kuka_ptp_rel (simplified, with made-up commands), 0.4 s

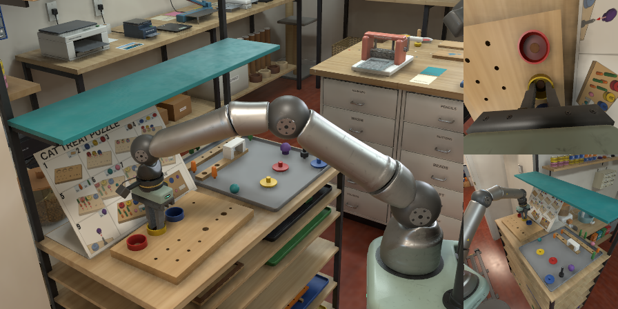R joints -8 47 -6 64 5 69 -63, 691 55 42, 0 0 -100, 91 -42 0, 20. Torso joints 438. Base. Camera 192 1165 832, 22 -87 -44, -97 -22 -5

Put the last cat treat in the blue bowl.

PTP_REL {A1 -0.07, A2 -1.79, A3 -0.31, A4 -0.92, A5 -0.18, A6 2.38, A7 1.23}
GRIP(15.9)
